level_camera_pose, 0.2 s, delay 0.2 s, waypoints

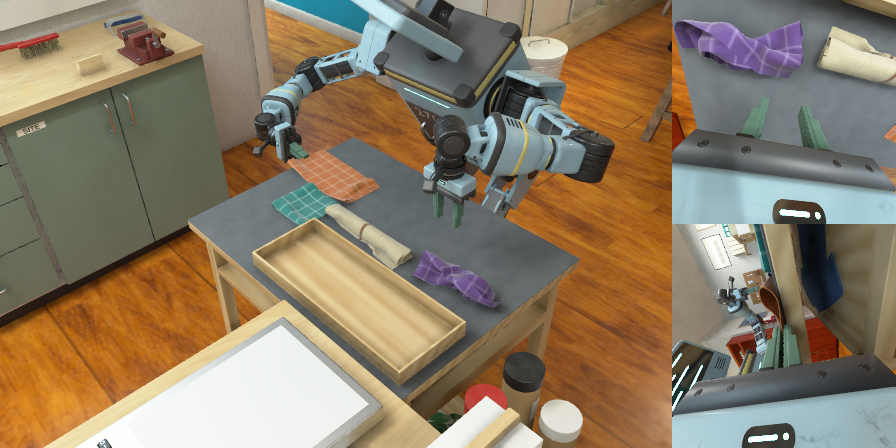R -153 1036 1648, 60 6 -80, -3 100 5, 3. L 198 914 1173, 1 100 0, -64 1 77, 43. Base. Camera 1890, -4 62 79, 100 6 0
R462759662560506420497600505003 L550729543501600500436501577043 B500500500

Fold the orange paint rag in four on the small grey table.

R462757662560512421493599509005 L550729543500600500436500577043
